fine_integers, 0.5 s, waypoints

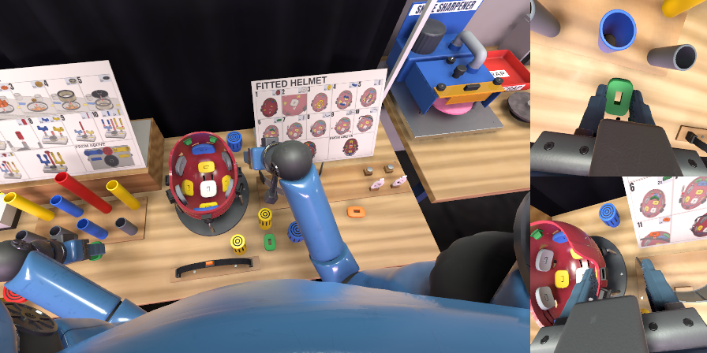R 475 -49 225, 59 20 -78, 8 -98 -19, 62. L 323 433 84, 28 -11 -95, 7 -99 14, 33. Base. Head -8 61. Camera 95 -9 805, 48 -7 -88, -14 -99 0
47458,-4862,22548,-27824,-173,-9311,6167,32300,43320,8374,29821,1355,4226,3272,0,0,0,-1404,10685

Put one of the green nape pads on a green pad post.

46866,8109,28930,-24960,6745,-7638,6240,41429,33429,19316,26701,3755,10077,0,-7,-13,-2,-1392,10681
